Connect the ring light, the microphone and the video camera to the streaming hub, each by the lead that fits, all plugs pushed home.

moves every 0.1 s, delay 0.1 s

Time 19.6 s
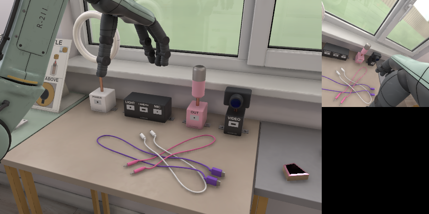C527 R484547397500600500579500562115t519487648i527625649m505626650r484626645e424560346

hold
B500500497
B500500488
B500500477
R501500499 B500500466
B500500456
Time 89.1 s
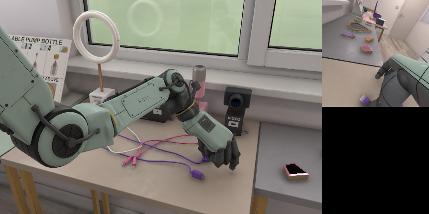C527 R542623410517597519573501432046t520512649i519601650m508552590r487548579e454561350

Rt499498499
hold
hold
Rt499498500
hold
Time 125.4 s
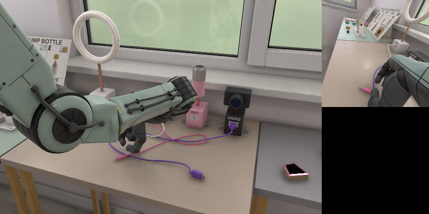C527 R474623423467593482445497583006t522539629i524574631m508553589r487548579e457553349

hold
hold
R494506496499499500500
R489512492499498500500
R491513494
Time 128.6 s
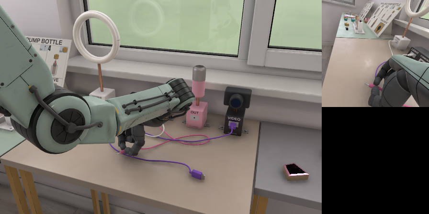C527 R476623423469592475453507588000t523543628i525566631m508554578r487550569e457553349

R520494512485521494500t500505498m500500499r500501499
R519496510486524494500
R519497510487525493500i501495498m500500499
R517498509488525493500t501506497i501494497m500500499
R517498508489525493500t501507497i501493496r500500499
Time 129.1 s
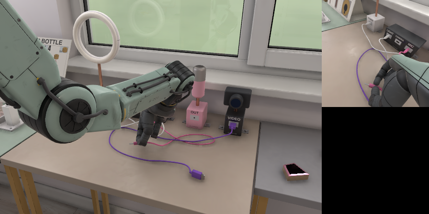C527 R486621428465587466497535594000t522544628i525566631m508554576r486551568e458551353

R516499507490526493500t501508497i501492496
R516499507492527492500t501509496i501491495
R515499506494527491500
R514499506496527491500
R514498506497527491500
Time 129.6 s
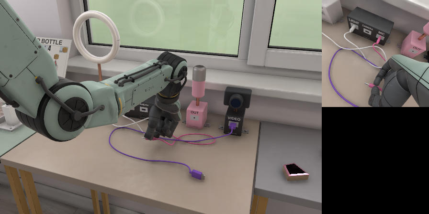C527 R495620432461588473548545575000t522544629i525566631m508554576r487551567e455552353

R514498505499527491500
R514499505500527491500
R514499505502527491500
R514499505503527491500
R514499505504527490500
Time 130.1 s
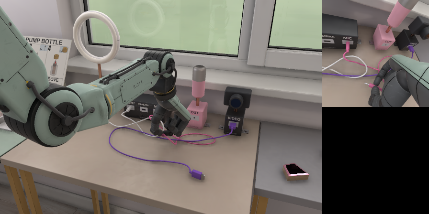C527 R503620436467594494586533539000t522544629i525566631m508554576r487551567e451554352

R514498506505527490500
R514499506507526490500
R515499507508526490500
R516500507509526490500
R518499509510525489500
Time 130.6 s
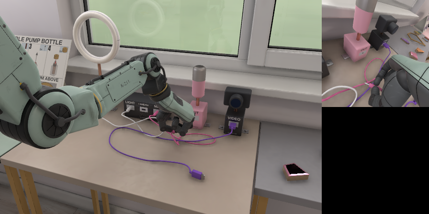C527 R513619441488597519599513494000t522544629i525566631m508554576r487551567e448554353

R519500511510524489500
R519500512510521490500
R518500513508517491500
R516500512505512494500
R512500512503508496500
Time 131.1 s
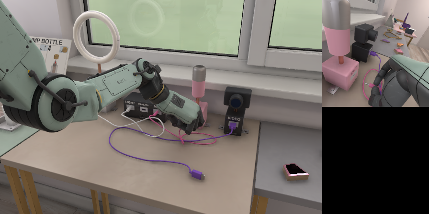C527 R524619448514593534592501460000t522544629i525566631m508554576r487551567e450550362

R509501511
R506501510501501499500t500506497i501494496
R503501506t500504498i501496498
hold
R500499501r500500501
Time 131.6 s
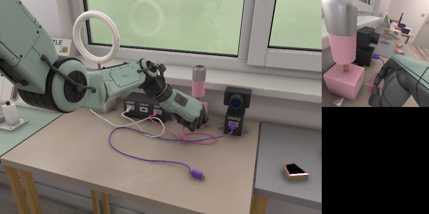C527 R527619453517592535590500457000t522544629i525566631m508554576r487551567e452546367

hold
hold
hold
R501500502498501501500
R502500505496502502500
R502499506497501502500t501504498m500500501
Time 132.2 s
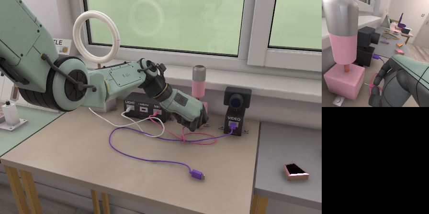C527 R527619454516593533590500456000t522544629i525566631m508554576r486551568e454543371

R501499504
R501499503
R501499503
R501500502
R501500502
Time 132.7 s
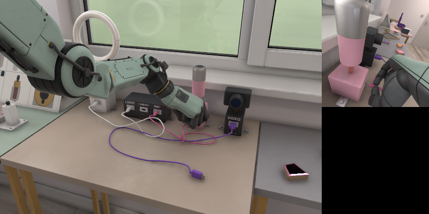C527 R528619456515594532590500456000t523544629i525566631m508554577r486551568e455541374

R501500502
hold
hold
Rt501506497i501493496
Rt502511495i502489494r500500501
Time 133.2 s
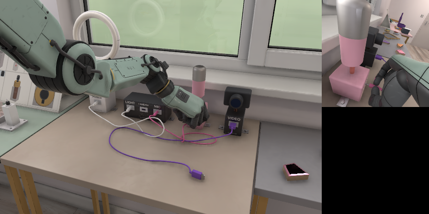C527 R528619456515594531590500456000t522544629i525566631m508554577r486551568e455540374

R501500502t502516491i503484490
R502500503t503518490i504483489r500500499
R502499504t503519489i504482487m500500499
R502499505
R503499506
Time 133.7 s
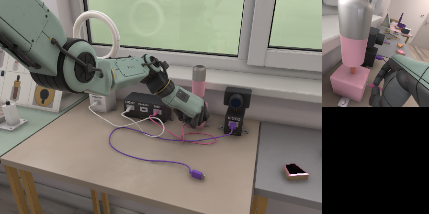C527 R528619457515594531590500456000t522544628i525566631m508554576r486551568e456539376

R503499505
R503499506
R503499507
R503498508
R504498508
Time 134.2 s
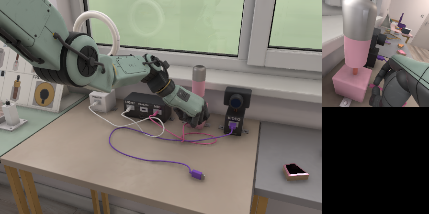C527 R529619458515594531590500456000t521544628i525566631m508554576r487551568e457537378

R504498509
R504498509
R503498507
hold
hold
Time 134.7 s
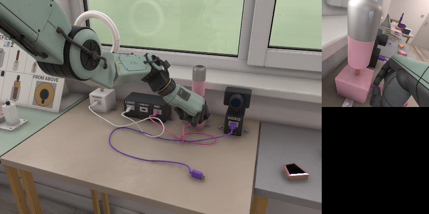C527 R530619459515594531590500456000t520545628i525566631m508554576r487551568e458535380

R501498502
R499498498
R499498497
hold
hold
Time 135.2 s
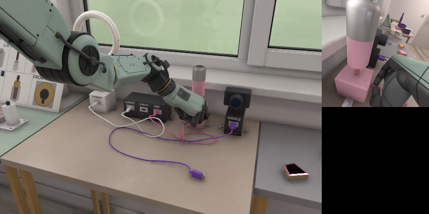C527 R529619459515594532590500456000t521544628i525566631m508554576r487551568e457537378

R500498499t504514493i503486491
Rt501505498i501495497
Rt500499500i500501500
R500499500
Rt500499500i500501500
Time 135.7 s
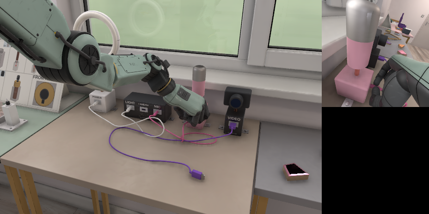C527 R529619459515594531590500456000t521544629i525567631m508554576r487551568e457537378

Rt500499500i500501500
Rt500497500i499503500
Rt501493500i499508499m500499504r500499503
Rt501494500m500498508r500498507
Rt501498500m500498509r500497508
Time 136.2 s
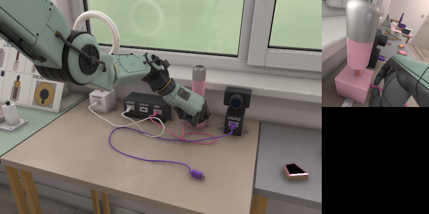C527 R529619459515594531590500456005t521538628i524573631m508553579r487550569e457537378

R500499499t501500500m499500507r500499507
R500492498t501499500i500501500m499501505r500500505
R500486496t500499500m500500503r500500503
R500486490501497499500m500500502
R499489483501494498500r500500501
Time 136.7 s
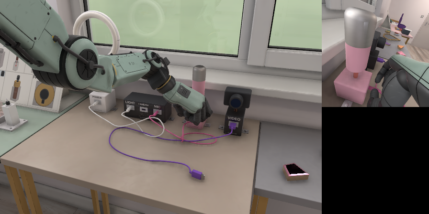C527 R529615458515594532590500456008t522537628i524576631m508552589r487548579e455542373

R499492476499490498500
R499496469496485498500
R499500465493480498500
R499502466490477498500
R499503468487477498500
